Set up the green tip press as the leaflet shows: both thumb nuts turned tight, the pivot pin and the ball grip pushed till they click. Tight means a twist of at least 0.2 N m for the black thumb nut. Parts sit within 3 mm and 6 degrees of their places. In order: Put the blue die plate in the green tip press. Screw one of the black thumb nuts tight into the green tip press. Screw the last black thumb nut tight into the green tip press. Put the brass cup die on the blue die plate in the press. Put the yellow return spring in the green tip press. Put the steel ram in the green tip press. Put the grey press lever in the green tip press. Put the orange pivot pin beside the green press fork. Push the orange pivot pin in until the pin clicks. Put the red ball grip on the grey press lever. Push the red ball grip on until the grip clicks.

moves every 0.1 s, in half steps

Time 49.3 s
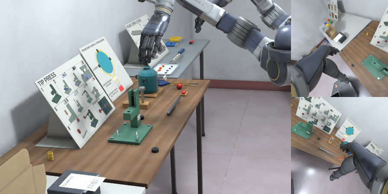C519 R562587691500600500409501542096t515488623i521606624m504606625r487607622l472604602e634582720 L498589616497599511554492584096t515512623i521394624m504394625r487393622l472396602e581578623

R503498497 L503500497
Le490508500
L501498496e478522498
Le477530496
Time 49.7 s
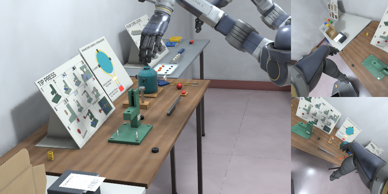C519 R562587691501600500409501542096t515488623i521606624m504606625r487607622l472604602e634582720 L498589616497599511554492584096t515512623i521394624m504394625r487393622l472396602e579580623

Le473526495
hold
hold
hold
hold
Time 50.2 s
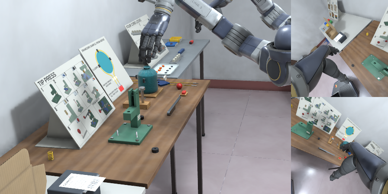C519 R562587691501600500409501542096t515488623i521606624m504606625r487607622l472604602e634582720 L498589616498599511554492584096t515512623i521394624m504394625r487393622l472396602e576584622

Re476520498
Re461534497
Re467530496
hold
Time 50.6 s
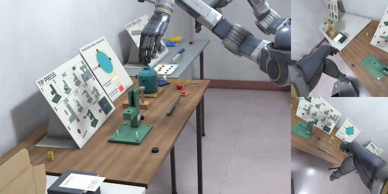C519 R561587691500600499409501542096t515488623i521606624m504606625r487607622l472604602e629587720 L498590616498599511554492584096t515512623i521394624m504394625r487393622l472396602e576584622

L503498497
hold
hold
hold
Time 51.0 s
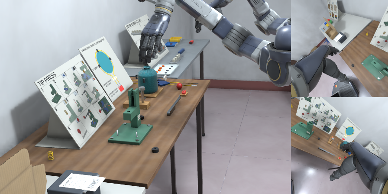C519 R562587691501600500409501542096t515488623i521606624m504606625r487607622l472604602e628587720 L499589616497599511554492584096t515512623i521394624m504394625r487393622l472396602e576584622

B501499501
B506495505
B514488512
B522480519
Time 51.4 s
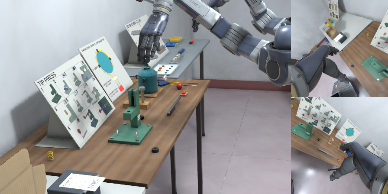C519 R557586693500600500408500540096t515488623i521606624m504606625r487607622l472604602e625587723 L496589616497599511552492585096t515512623i521394624m504394625r487393622l472396602e574584625

R495504506 B530473526
B537468532
B543464536
B547460539
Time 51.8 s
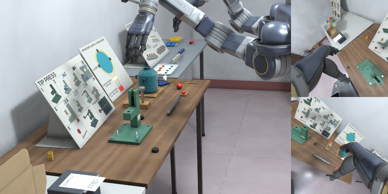C519 R537587706501600500405501530096t515488623i521606624m504606625r487607622l472604602e603587740 L484589623496599511543492590096t515512623i521394624m504394625r487393622l472396602e562584637

B549458541
B549459542
B548460541
B546461539
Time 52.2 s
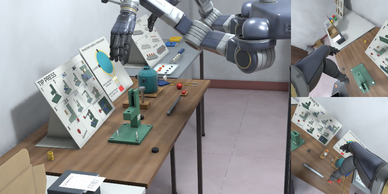C519 R510587718501600500402501518096t515488623i521606624m504606625r487607622l472604602e572587760 L468589629495599510531492595096t515512623i521394624m504394625r487393622l472396602e544584653

B542465536
B536470531
B528475524
B520481518
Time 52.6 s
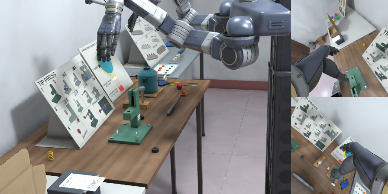C519 R491587724501600500400501509096t515488623i521606624m504606625r487607622l472604602e547587772 L457590631494599510523492597096t515512623i521394624m504394625r487393622l472396602e529584662

B512489511
hold
hold
B500500500
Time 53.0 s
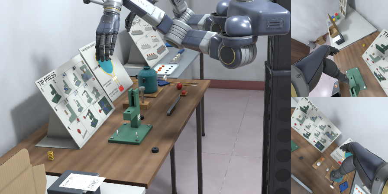C519 R489587723500600500400500508096t515488623i521606624m504606625r487607622l472604602e542587774 L456589631494599510521492597096t515512623i521394624m504394625r487393622l472396602e527584664

L501502498
L493514499505504497500
L489530494514510496500
L491546482521514497500e486514491
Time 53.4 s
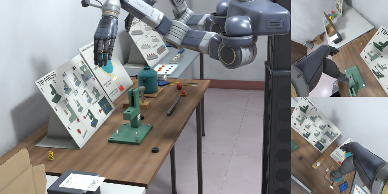C519 R488587724501600500400501508096t515488623i521606624m504606625r487607622l472604602e542587774 L454594631497599517526485595096t515512623i521394624m504394625r487393622l472396602e526584664

L489558475528516497500e480522486
L486568470534520500500e480528483
Re498502499 L485574464539522506500e477528481
L483574458541520513500e476534475
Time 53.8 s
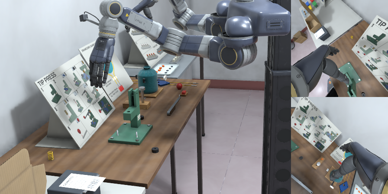C519 R489587724501600500400501508096t515488623i521606624m504606625r487607622l472604602e541587774 L451609625500590543540461583096t515512623i521394624m504394625r487393622l472396602e521590661

L485568446539518522500e475532474
L491564433534514531500e476536472
L498552418528506539500e474540466
L505542403521498543500
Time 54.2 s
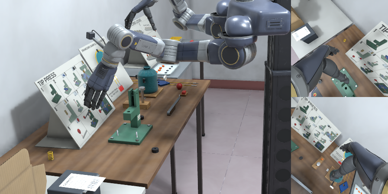C519 R489587724501600500400501508096t515488623i521606624m504606625r487607622l472604602e542587774 L448622610484575564558455568096t515512623i521394624m504394625r487393622l472396602e516598654

L514534392511492546500
L525522385500486547500
L539514384493480543500
L549508387487478538500
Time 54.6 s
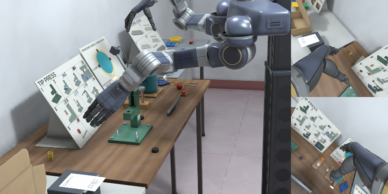C519 R489587724501600500400501508096t515488623i521606624m504606625r487607622l472604602e542587774 L453626585453565560561476575096t515512623i521394624m504394625r487393622l472396602e512606647

L553502398482478532500e490526474
L553498414480478525500e494516482
L547496430483480517500
L537496453487486513500
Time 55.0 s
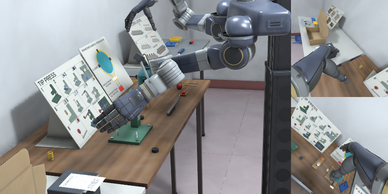C519 R489587724501600500400501508096t515488623i521606624m504606625r487607622l472604602e542587774 L463626567434562542552497586096t515512623i521394624m504394625r487393622l472396602e510611642

L523496472492492506500
L510498488
hold
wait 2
Ri499500500m500495500r500499500
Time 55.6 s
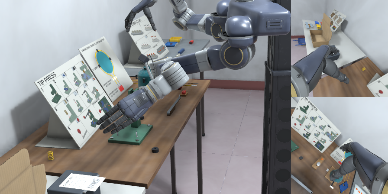C519 R489587724501600500400501508096t515488623i521606624m504606625r487607622l472604602e542587774 L464626564432562539550500587096t515512623i521394624m504394625r487393622l472396602e510612640

Ri497500500m500471496r500482501l500495503
Ri495500500m501446477r501452490l503467506
Ri495500500m502447460r502437461l507440489
Rm502468455r502455449l507442460
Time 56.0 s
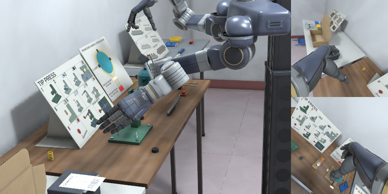C519 R489587724501600500400501508077t515488623i516605624m505554604r488558610l476570608e542587774 L464626564432562539550500587096t515512623i521394624m504394625r487393622l472396602e510612640

Rl502469454
Rm500499489r501498480l501494469
Rm500499496l501501491
Rr500500495l500501497
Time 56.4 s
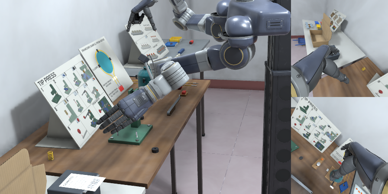C519 R489587724501600500400501508072t515488623i515605624m506544576r490540568l478539562e542587774 L464625564432562539550500587096t515512623i521394624m504394625r487393622l472396602e510612640

Rt500501500i500497501l500500498
R505504509500506500500t500505502i500494502e512498507 L505498497
R509512523499516502500l501500499e534492518 L509498492500498503500
R514520540499524504500t500505501e557488529 L509498492e497498497
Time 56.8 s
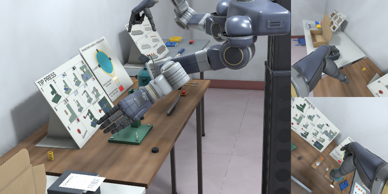C519 R489588726500600500401500514066t515491624i515601625m506543574r490540566l478539560e545586776 L465625564431561539549500587096t515512623i521394624m504394625r487393622l472396602e509612640

R518526551499530504500e576486534
R520528558499536504500t500501500e582476529
R518530559499538504500e582476524
R518530559499536504500e583472516
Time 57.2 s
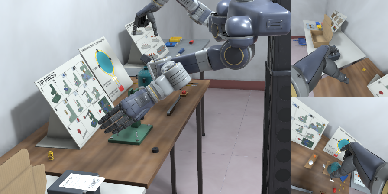C519 R493595739497600499408497539063t515494624i515599626m506543574r490540566l479539560e563582782 L466625563431561539549500587096t515512623i521394624m504394625r487393622l472396602e509612640

R518530559499536504500e576476511
R518530557499536504500e555492506
R517530555499536504500 L501500498
R515530551499536504500
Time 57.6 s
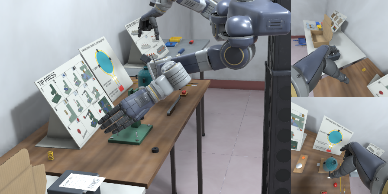C519 R496602752493600499422495563063t515494624i515599626m506543574r490540566l479539560e576580784 L465625563431561539549500587096t515512623i521394624m504394625r487393622l472396602e509612640

R516530547501538506500
R515530544501538506500
R515528541499536504500e520498501
R515528536499536504500e523474498
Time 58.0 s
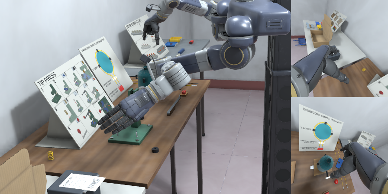C519 R499609762490599501443493582063t515494624i515599626m506543574r490540566l479539560e581582784 L465625563431561539549500587096t515512623i521394624m504394625r487393622l472396602e509612640

R513528534499536504500e513478497
R512528533499536504500e498496499
R513528531499538504500e497496500
R513528529499536504500e495482496
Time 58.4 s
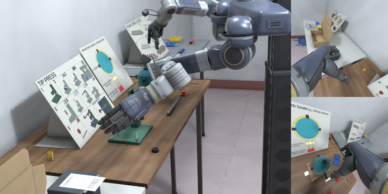C519 R501616770487599503469493595063t515494624i515599626m506543574r490540566l479539560e583579784 L465625563431561539549500587096t515512623i521394624m504394625r487393622l472396602e509612640

R511528527499536504500e495472496
R511528527501536506500e494468495
R512528526501536506500e485482496
R511528525499536504500e481490497
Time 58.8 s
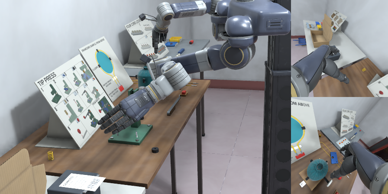C519 R504622777484599507496492600063t515494624i515599626m506543574r490540566l479539560e582574783 L465625563431561539549500587096t515512623i521394624m504394625r487393622l472396602e509612640

R511528525497536503500e480486496
R511528527499538504500e478492498
R512528526499538504500e476500498
R511528525499536504500e482502500
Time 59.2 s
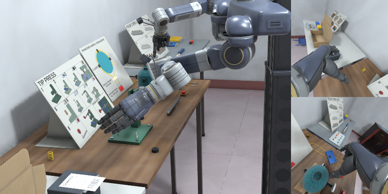C519 R506629783484598510525494597063t515494624i515599626m506543574r490540566l479539560e578573783 L465625563431561539549500587096t515512623i521394624m504394625r487393622l472396602e509612640

R511528525499536504500e480502499
R511528525499536504500e477506499
R511528525499536504500e482504500
R511528525499536504500e478498498
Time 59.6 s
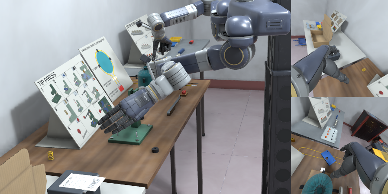C519 R508636789484598514551496586063t515494624i515599626m506543574r490540566l479539560e574573783 L465625563431561539549500587096t515512623i521394624m504394625r487393622l472396602e509612640

R511528527499536504500e478502498
R511530527499536504500e483516502
R510534526499536504500e482528503
R508544525499534504500e482534503
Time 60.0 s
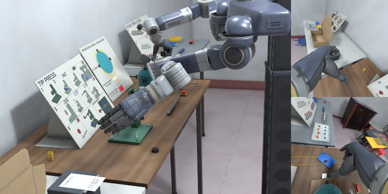C519 R510643796485597518573499568063t515494624i515599626m506543574r490540566l479539560e571576783 L465625563431561539549500587096t515512623i521394624m504394625r487393622l472396602e509612640

R505556525499532504500
R503562521500522503500
R500564513502510501500
R496558507
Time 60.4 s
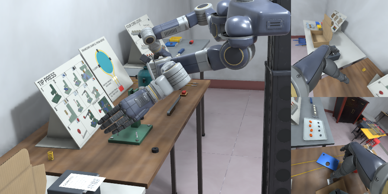C519 R510657801486597520583501555063t515494624i515599626m506543574r490540566l479539560e567586783 L465625563431561539549500587096t515512623i521394624m504394625r487393622l472396602e509612640

R496548505e486526499
R500534503499500502500e488516498
R500522500
R501510498500500500500
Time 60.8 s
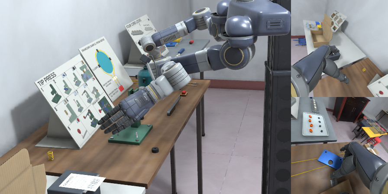C519 R509666802486597519584501555063t515494624i515599626m506543574r490540566l479539560e566590783 L465625563431561539549500587096t515512623i521394624m504394625r487393622l472396602e509612640

R501502498
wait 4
R503496497 L503500497
L504500495
hold
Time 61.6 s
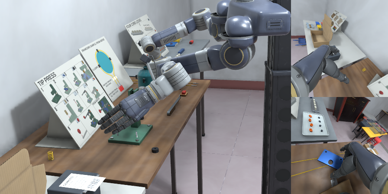C519 R509666802486597519583501555063t515494624i515599626m506543574r490540566l479539560e566591783 L465625563431561539549500587096t515512623i521394624m504394625r487393622l472396602e509612640

hold
hold
Le507522495
Le519560487
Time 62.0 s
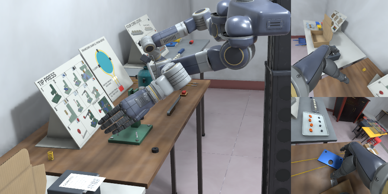C519 R509666802486597519583501555063t515494624i515599626m506543574r490540566l479539560e566591783 L466625563431561539549500587096t515512623i521394624m504394625r487393622l472396602e509614639

Le529584475
L503500497e534586468
Le537582465
Le539576459
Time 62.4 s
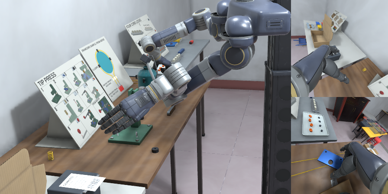C519 R509666802486597519583501555063t515494624i515599626m506543574r490540566l479539560e566591783 L466625563431561539549500587096t515512623i521394624m504394625r487393622l472396602e516632633

Le541570456
Le541562454
Le542556452
Le542550449
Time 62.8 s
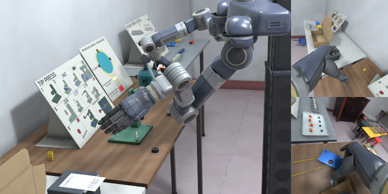C519 R509666802486597519583501555063t515494624i515599626m506543574r490540566l479539560e566591783 L466625563431561539549500587096t515512623i521394624m504394625r487393622l472396602e525646622

Le542542449
Le541536451
Le540530452
Le538526454
